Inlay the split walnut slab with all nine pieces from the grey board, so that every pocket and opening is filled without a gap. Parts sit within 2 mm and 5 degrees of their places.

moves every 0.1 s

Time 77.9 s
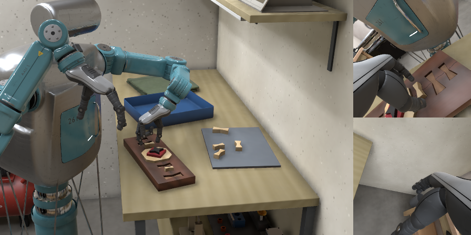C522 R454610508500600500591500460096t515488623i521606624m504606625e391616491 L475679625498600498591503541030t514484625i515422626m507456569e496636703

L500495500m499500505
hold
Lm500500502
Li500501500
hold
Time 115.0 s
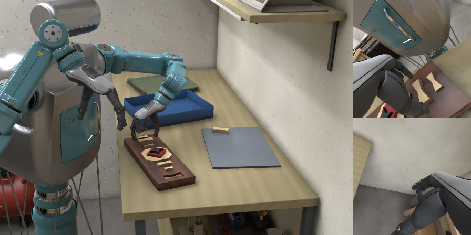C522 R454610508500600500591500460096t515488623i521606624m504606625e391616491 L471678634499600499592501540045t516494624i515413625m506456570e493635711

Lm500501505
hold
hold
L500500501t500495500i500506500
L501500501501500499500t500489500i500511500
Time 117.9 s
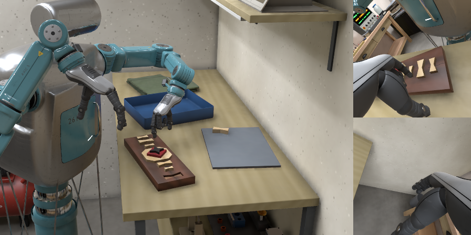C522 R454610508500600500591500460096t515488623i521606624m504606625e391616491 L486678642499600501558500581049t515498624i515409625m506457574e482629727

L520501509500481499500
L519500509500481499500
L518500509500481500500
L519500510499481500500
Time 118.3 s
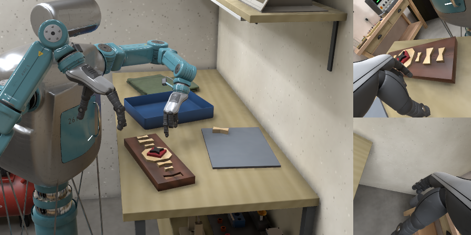C522 R454610508500600500591500460096t515488623i521606624m504606625e391616491 L494678646500600501533500594050t515498624i515409625m506457574e477627732

L519500510499482499500
L519500509500482499500
L519500509500481500500
L520500509500481500500
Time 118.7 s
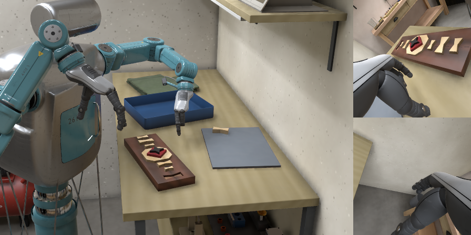C522 R454610508500600500591500460096t515488623i521606624m504606625e391616491 L503678650500600500503500600050t515498624i515409625m506457574e473625736

L520500509500481500500
L519500509500481500500
L518500510500482499500
L519500510500482499500
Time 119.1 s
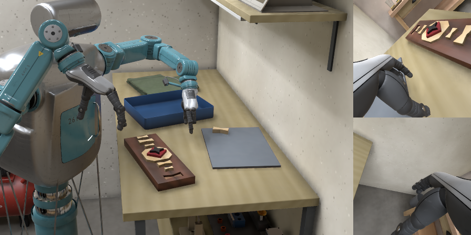C522 R454610508500600500591500460096t515488623i521606624m504606625e391616491 L511678655500600500476500597050t515498624i515409625m506457574e470623738

L519501509500481500500
L519501509500481500500
L519500509500481499500
L519500509500482499500
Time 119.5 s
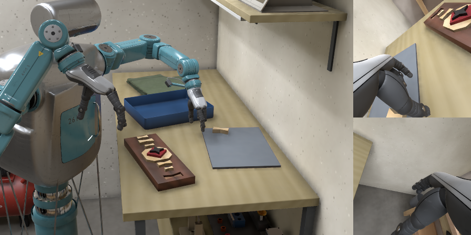C522 R454610508500600500591500460096t515488623i521606624m504606625e391616491 L520678658500600500450501587050t515498624i515409625m506457574e469623739

L519500510500482500500
L520500510500481500500
L519500509500481499500
L519500509500481499500
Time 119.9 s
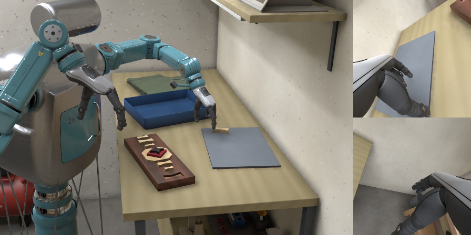C522 R454610508500600500591500460096t515488623i521606624m504606625e391616491 L528678662501600500429501570050t515498624i515409625m506457574e469623739

L519500509500481500500
L519500509500481500500
L519500509500482499500
L519500509500481499500
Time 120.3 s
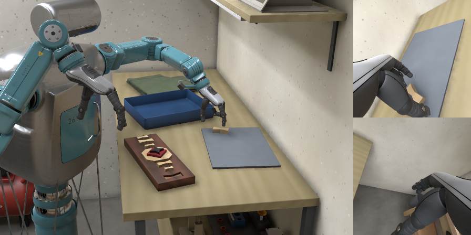C522 R454610508500600500591500460096t515488623i521606624m504606625e391616491 L535678666501600500414501551050t515498624i515409625m506457574e471624738

L519501509500481500500
L517503508500483500500e508501494
L514507507500485500500
L509507505500489499500
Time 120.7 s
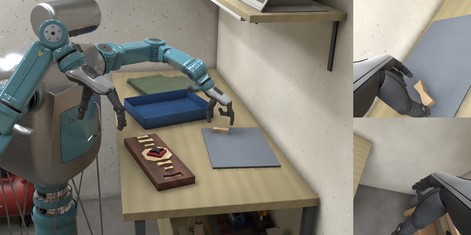C522 R454610508500600500591500460096t515488623i521606624m504606625e391616491 L543679670501600500403501525050t515498624i515409625m506457574e474625735

hold
hold
hold
L500508500
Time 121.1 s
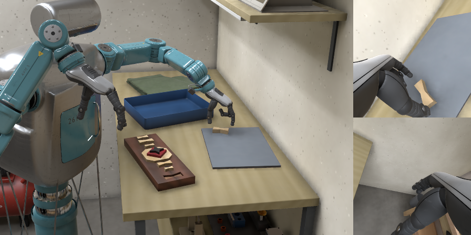C522 R454610508500600500591500460096t515488623i521606624m504606625e391616491 L543680670502600500403502523050t515498624i515409625m506457574e475625735

L500515500
L500516499
L500513500
L500508500
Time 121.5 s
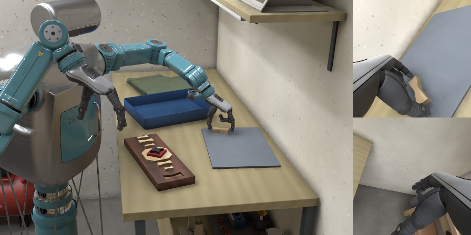C522 R454610508500600500591500460096t515488623i521606624m504606625e391616491 L543687670502600500403502523050t515498624i515409625m506457574e475627734

hold
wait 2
Lt500495500i500506500
Lt500489500i500512500
Lt500489500i500512500
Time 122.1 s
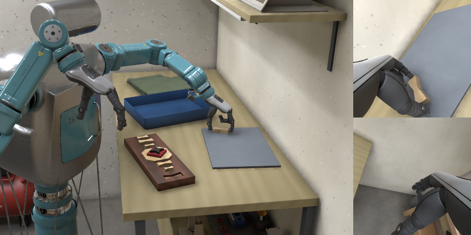C522 R454610508500600500591500460096t515488623i521606624m504606625e391616491 L543687670502600500403502523046t515495625i515412625m506457574e475627734

Lt500490500i500512500
Lt500499500i500503500
Lt501491499i501509499m500500498
Lt502484499i502516498m500500497
Lt502481498i502517497m500500497
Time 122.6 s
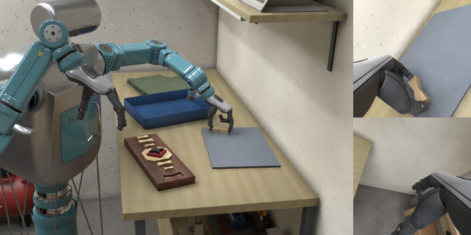C522 R454610508500600500591500460096t515488623i521606624m504606625e391616491 L543687670502600500403502523037t515490624i515419625m506457572e475627734

Lt501480498i502519497m500500497
Lm500500497
Lm500500497
Lm500500497
hold
Lm500500497
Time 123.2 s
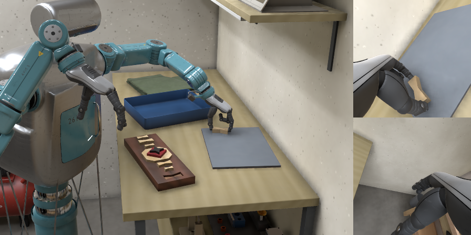C522 R454610508500600500591500460096t515488623i521606624m504606625e391616491 L543687670502600500403502523037t515490625i516420625m506457567e475627734

L500498500
L500495500m500500497
L500487499500502500500
L499480498500505500500
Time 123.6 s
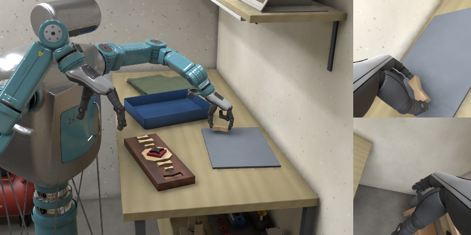C522 R454610508500600500591500460096t515488623i521606624m504606625e391616491 L543683670502600500403502525037t515490625i516420625m506457564e475627734

L496479491500511500500m500499499
L492481484500516500500
L489487478500519500500
L488493475500519501500
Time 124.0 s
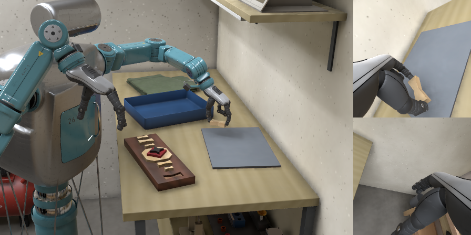C522 R454610508500600500591500460096t515488623i521606624m504606625e391616491 L540676664502600500410502544037t515490625i516420625m506456563e475625735

L488496474500519501500
L488498474500519500500
L487500474499519500500
L487500474499519500500
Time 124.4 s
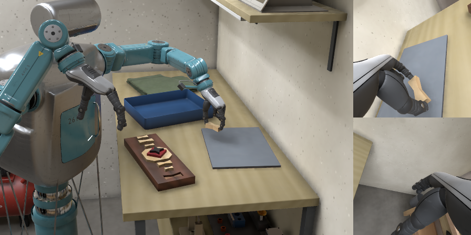C522 R454610508500600500591500460096t515488623i521606624m504606625e391616491 L534675652501600499428502569037t515490625i516420625m506456563e478626732

L487500474500519500500
L487500474500519500500e511500489
L487501474500519501500e512501487
L487500474500518500500
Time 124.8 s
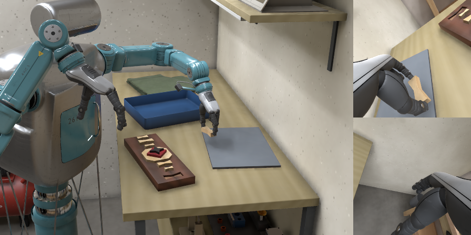C522 R454610508500600500591500460096t515488623i521606624m504606625e391616491 L529675642501600499447501585037t515490625i516420625m506456563e483627727

L487500474500518500500
L488500474500519500500
L488500473499519500500
L487500473499519500500
